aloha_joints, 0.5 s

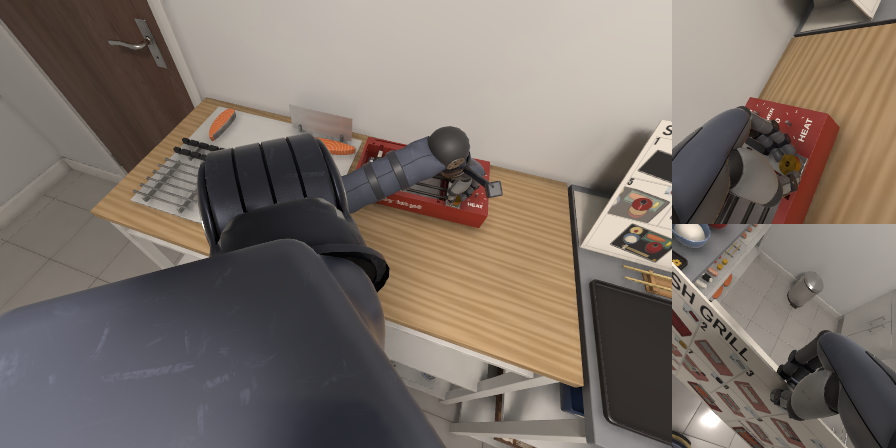R joints -4 124 7 125 93 -68 85, 417 -375 334, -16 14 -98, 73 -65 -21, 0, tips 15 39 125, 21 54 125, 4 50 126, -13 47 121, -27 50 109. L joints 0 33 10 112 22 -80 20, 481 413 86, -1 1 -100, -96 -30 1, 18, tips 16 -30 124, 24 -63 125, 6 -63 125, -9 -40 59, -21 -40 53. Torso joints 796. Base. Head 73 56. Camera 72 68 646, 17 53 -83, 95 -30 0
[-0.003, 0.575, 0.174, 1.963, 0.392, -1.394, 0.348, 0.18, 0.016, -0.030, 0.124, 0.024, -0.063, 0.125, 0.006, -0.063, 0.125, -0.009, -0.040, 0.059, -0.021, -0.040, 0.053, -0.074, 2.165, 0.117, 2.188, 1.627, -1.189, 1.481, 0.00, 0.015, 0.039, 0.125, 0.021, 0.054, 0.125, 0.004, 0.050, 0.126, -0.013, 0.047, 0.121, -0.027, 0.050, 0.109, 0.796, 0.000, 0.000, 0.000, 1.265, 0.978]

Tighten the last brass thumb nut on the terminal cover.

[0.060, 0.842, 0.117, 1.665, 1.253, -1.274, -0.694, 0.03, 0.015, -0.041, 0.121, 0.023, -0.056, 0.123, 0.006, -0.057, 0.123, -0.010, -0.042, 0.056, -0.021, -0.042, 0.051, -0.071, 2.165, 0.116, 2.189, 1.628, -1.191, 1.480, 0.00, 0.014, 0.053, 0.119, 0.020, 0.045, 0.121, 0.005, 0.045, 0.124, -0.012, 0.045, 0.121, -0.027, 0.049, 0.109, 0.797, 0.000, 0.000, 0.000, 1.265, 0.978]
